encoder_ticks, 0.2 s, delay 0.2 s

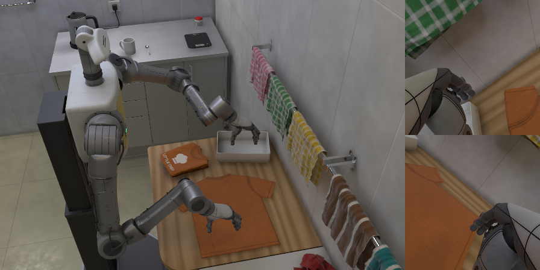R joints -10 18 -7 131 11 -81 12, 454 -318 133, 0 0 -100, 100 6 -1, 88, tips 10 -1 134, 25 102 136, 6 104 135, -11 104 131. L joints 52 35 -68 109 24 -84 80, 640 61 217, 0 0 -100, -100 2 0, 88, tips 10 1 134, 25 -102 136, 6 -104 135, -11 -104 131. Torso joints 881. Base. Camera 240 -1277 1400, 12 76 -63, 98 -18 -3
1938,2258,1965,3536,2175,1123,2183,88,10,-1,134,25,102,136,6,104,135,-11,104,131,2638,2448,1280,3290,2323,1095,2954,88,10,1,134,25,-102,136,6,-104,135,-11,-104,131,881,0,0,2048

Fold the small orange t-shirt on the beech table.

1909,2298,1971,3533,2253,1173,2118,58,13,16,134,25,90,135,6,86,135,-11,86,131,2591,2445,1229,3388,2253,1050,2998,58,13,-16,134,25,-90,135,6,-86,135,-11,-86,131,884,0,0,2048
